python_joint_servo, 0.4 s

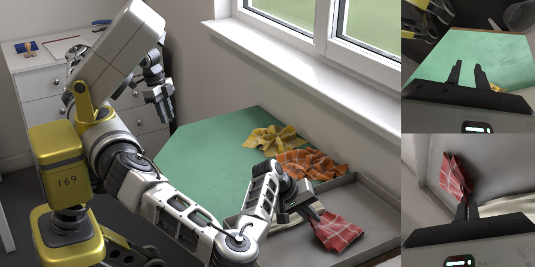R joints 58 68 -65 119 -138 76 172, 493 -328 44, 59 -18 -79, -67 44 -60, 5. L joints 108 80 -93 136 104 -83 2, 319 238 132, 13 -22 -97, 82 57 -2, 30. Torso joints 296. Base. Camera -156 -1078 875, 36 79 -50, 90 -44 -5
right.servo_j([1.012, 1.187, -1.138, 2.071, -2.403, 1.321, 3.009])
right.gripper.move(0.005)
left.servo_j([1.884, 1.389, -1.627, 2.367, 1.807, -1.450, 0.029])
left.gripper.move(0.030)
torso.move(0.296)
base.move(0.000, 0.000, 0.000)

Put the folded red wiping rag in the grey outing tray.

right.servo_j([0.945, 1.179, -1.071, 2.080, -2.434, 1.338, 2.997])
right.gripper.move(0.003)
